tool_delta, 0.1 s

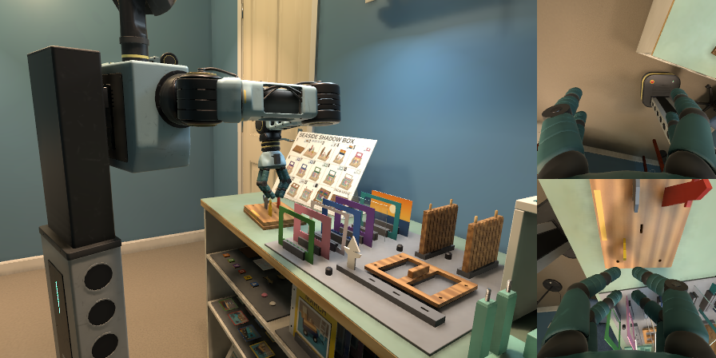R 24 276 1047, 10 98 -19, 93 -2 38, 13, tips 19 -15 131, 19 15 131, -19 14 131, -19 -14 131. L -389 71 1389, 0 100 0, 72 0 -70, 112, tips 19 66 131, 19 -66 131, -19 -66 131, -19 66 131. Base. Camera 1203, 0 21 98, 100 -2 0

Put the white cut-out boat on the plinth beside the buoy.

R451506487500498497499t500500500i500500500m500500500r500501500 L500500500500500500500 B500500500
